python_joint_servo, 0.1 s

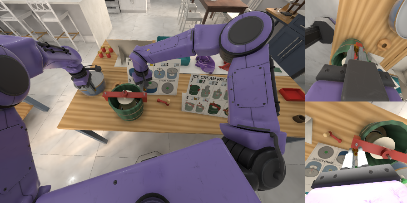R joints 127 16 46 92 109 74 -159, 514 -76 262, -1 0 -100, -17 98 0, 15. L joints 138 -12 -6 83 33 -66 96, 575 215 273, 0 0 -100, 99 -11 0, 15. Torso joints 817. Base. Head -16 58. Camera 117 -19 739, 52 -15 -84, -28 -96 0
right.servo_j([2.213, 0.277, 0.806, 1.608, 1.896, 1.297, -2.768])
right.gripper.move(0.015)
left.servo_j([2.410, -0.203, -0.112, 1.457, 0.579, -1.144, 1.671])
left.gripper.move(0.015)
torso.move(0.817)
base.move(0.000, 0.000, 0.000)
head.move(-0.279, 1.004)

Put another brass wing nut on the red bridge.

right.servo_j([2.192, 0.274, 0.814, 1.592, 1.883, 1.296, -2.892])
right.gripper.move(0.000)
left.servo_j([2.357, -0.203, -0.029, 1.358, 0.515, -1.167, 1.715])
left.gripper.move(0.000)
